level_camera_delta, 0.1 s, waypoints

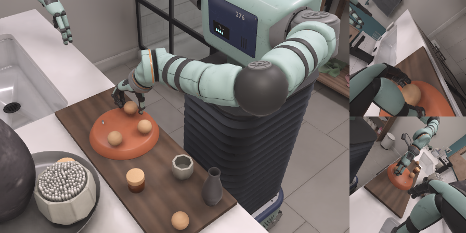R -318 499 893, 0 100 0, 55 0 -83, 81, tips 13 -10 103, 18 89 104, 3 90 105. L -117 635 728, 1 100 -1, 85 -1 -53, 49, tips 13 -8 104, 18 -70 105, 3 -70 105. Base. Camera 696, 0 68 74, 100 0 0

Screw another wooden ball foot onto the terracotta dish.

R500500500500499501500t500500500 L500498499500425501499t500499500i500500500m500499500 B501499500
